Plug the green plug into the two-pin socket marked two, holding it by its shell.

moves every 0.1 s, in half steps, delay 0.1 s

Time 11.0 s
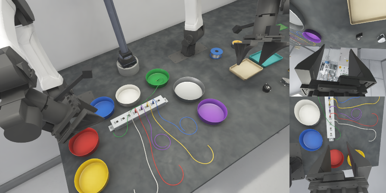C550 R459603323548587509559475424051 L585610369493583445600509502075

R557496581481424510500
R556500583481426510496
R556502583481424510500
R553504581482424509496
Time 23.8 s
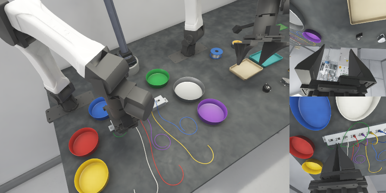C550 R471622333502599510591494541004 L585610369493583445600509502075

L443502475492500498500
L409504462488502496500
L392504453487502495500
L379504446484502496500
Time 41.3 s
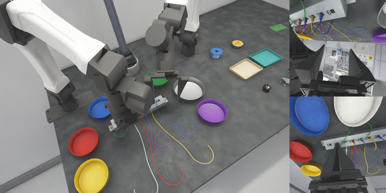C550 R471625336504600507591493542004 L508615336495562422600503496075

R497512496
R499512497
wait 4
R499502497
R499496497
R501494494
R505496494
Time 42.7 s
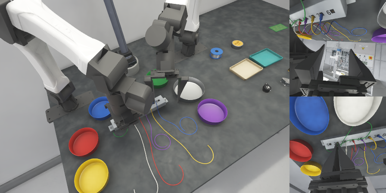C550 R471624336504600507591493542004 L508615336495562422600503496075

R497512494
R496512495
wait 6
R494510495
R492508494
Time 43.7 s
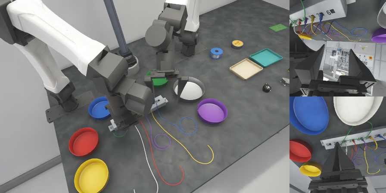C550 R471625336504600507591493542004 L508615336495562422600503496075

R492510494
hold
hold
R493510496
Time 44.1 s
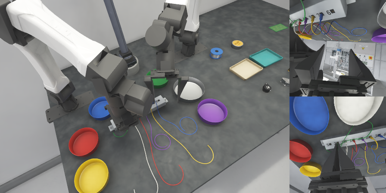C550 R471625335505600507591492542004 L508615336495562422600503496075

hold
R491510495
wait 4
R491514495
R493518496
R493522496
R495524497
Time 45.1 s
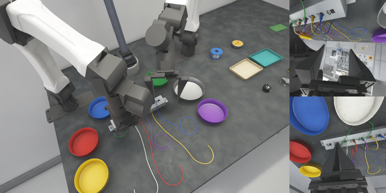C550 R471626335505600507591492542004 L508615336495562422600503496075

R495526497
R496526495
R496524495
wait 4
R497516496
R496510498
R497504496
R498500495
R498498495
R501496498
R501496498
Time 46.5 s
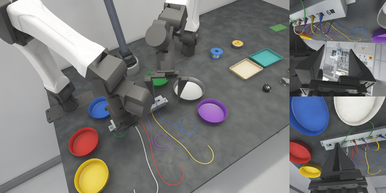C550 R471626336505600508590492542004 L508615336495562422600503496075

R500496496
hold
hold
R499498497
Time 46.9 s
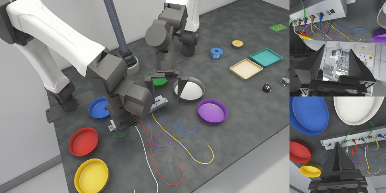C550 R471626336505600508590493542004 L508615336495562422600503496075

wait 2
R500492496
R499484497
R501476507
R501472512
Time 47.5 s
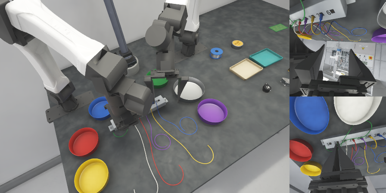C550 R471624336504600508591493542004 L508615336495562422600503496075

R503476511
R503484504
R499500497
R497514494
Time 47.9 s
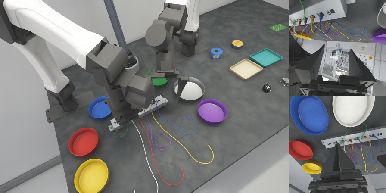C550 R472620338504600508591493542004 L508615336495562422600503496075

R495520493
R493518492
R494514490
R496514491
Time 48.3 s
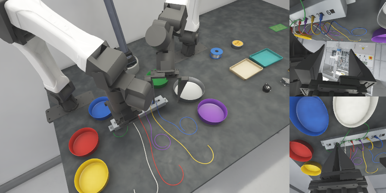C550 R471623337504600508591493542004 L508615336495562422600503496075

hold
hold
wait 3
R496506491
R495506488
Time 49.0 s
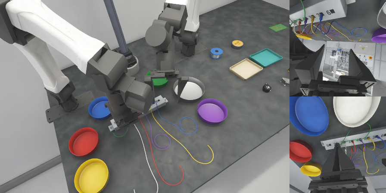C550 R471624337504600508591493542004 L508615336495562422600503496075

R495508488
R497508489
hold
hold
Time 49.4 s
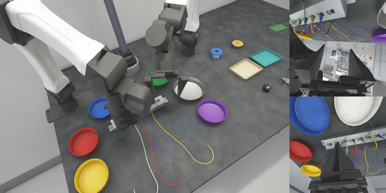C550 R471625336504600508591493542004 L508615336495562422600503496075

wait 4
R497506492
R497510492
R497514494
hold
R497512494
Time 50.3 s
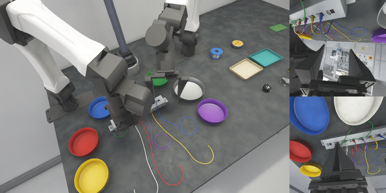C550 R471625335505600508591493542004 L508615336495562422600503496075

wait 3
R497516494
R497522494
R497526494
R496530495
R497530496
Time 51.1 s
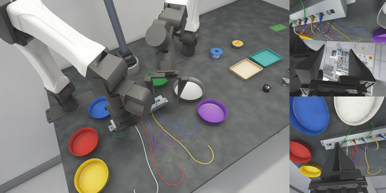C550 R471626335505600508591492542004 L508615336495562422600503496075

R497532494
R497528494
hold
hold
hold
hold
R497520496
R497514496
R497508494
R498504495
R500502496
R499500493
R500498496
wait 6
R500504496
R500510496
R498514495
R497520494
R497520496
hold
hold
hold
hold
R497518496498500504511
R497514496
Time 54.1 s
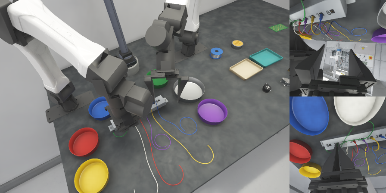C550 R471626336505600508590492542004 L508615336495562422600503496075

R498512495
R498508495
R500504496
R500496496
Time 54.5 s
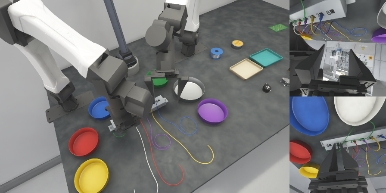C550 R471626335504600508591493542015 L508615336495562422600503496075

R500482496
R500466496
R499450493
R497440489
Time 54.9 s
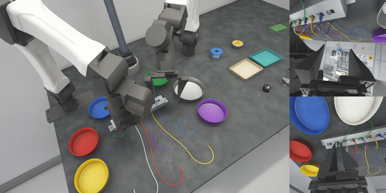C550 R471624335503600508591493542015 L508615336495562422600503496075

R493442487
R493452487
R494470490
hold
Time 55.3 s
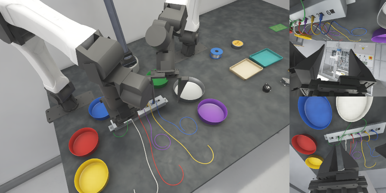C550 R470613334504600508591493542015 L508615336495562422600503496075

hold
hold
hold
hold
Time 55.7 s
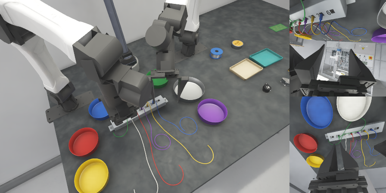C550 R470612334504600508591493542015 L508615336495562422600503496075

hold
hold
hold
hold
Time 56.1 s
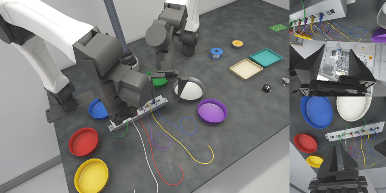C550 R470612334504600508591493542015 L508615336495562422600503496075

done
